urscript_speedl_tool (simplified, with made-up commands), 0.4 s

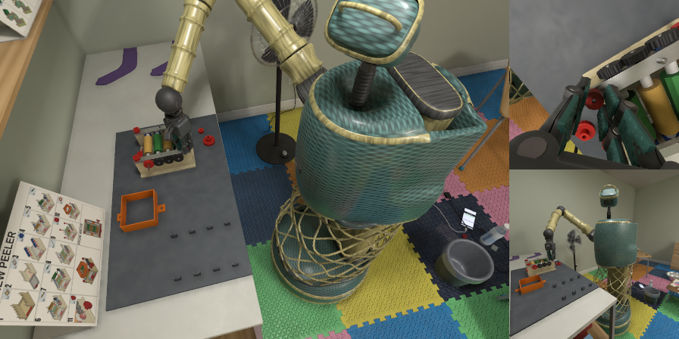R -311 880 768, 0 100 -1, -83 1 56, 22. Base. Camera 1012, -3 81 59, 100 4 0

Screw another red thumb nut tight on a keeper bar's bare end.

speedl(in_tool([0.000, 0.000, 0.000, -0.01, 0.01, 2.09]), a=5)
rq_move(255)
set_base([0.000, 0.000, 0.000])
